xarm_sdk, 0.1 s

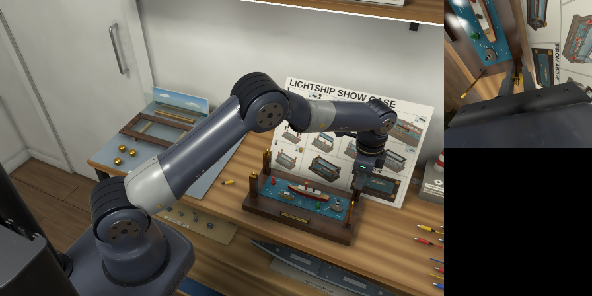R 529 -420 100, 0 0 -100, 100 2 0, 20. Base. Camera -265 -458 877, 65 39 -66, 47 -88 -6
arm.set_servo_cartesian([528.7, -419.7, 100.4, -179.9, -0.2, 91.2])
arm.set_gripper_position(152)
base.move(0.0, 0.0, 0.0)

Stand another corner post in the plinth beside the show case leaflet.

arm.set_servo_cartesian([528.5, -419.5, 98.6, -179.8, -0.2, 91.3])
arm.set_gripper_position(229)
